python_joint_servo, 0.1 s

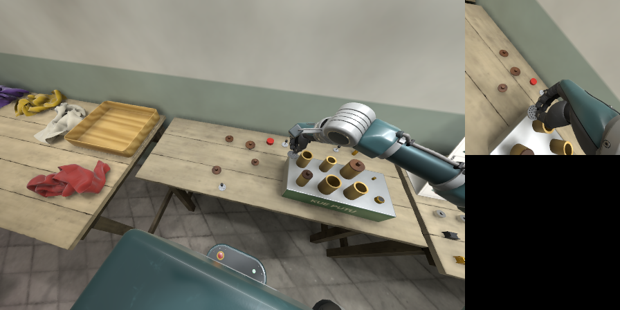R joints 81 49 -85 118 61 -67 47, 511 -64 180, -6 -2 -100, 89 44 -6, 2, tips 15 38 124, 23 56 126, 6 55 125, -10 40 59, -21 40 53. Torso joints 708. Base. Camera 121 23 619, 53 21 -82, 36 -93 0
arm.servo_j([1.421, 0.851, -1.476, 2.055, 1.062, -1.175, 0.818])
arm.gripper.move(0.002)
arm.move_thumb(0.015, 0.038, 0.124)
arm.move_index(0.023, 0.056, 0.126)
arm.move_middle(0.006, 0.055, 0.125)
arm.move_ring(-0.010, 0.040, 0.059)
arm.move_little(-0.021, 0.040, 0.053)
torso.move(0.708)
base.move(0.000, 0.000, 0.000)

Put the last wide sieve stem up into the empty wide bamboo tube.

arm.servo_j([1.455, 0.989, -1.438, 2.115, 1.178, -1.205, 0.725])
arm.gripper.move(0.000)
arm.move_thumb(0.016, 0.048, 0.121)
arm.move_index(0.022, 0.050, 0.123)
arm.move_middle(0.006, 0.051, 0.123)
arm.move_ring(-0.010, 0.041, 0.057)
arm.move_little(-0.021, 0.041, 0.052)
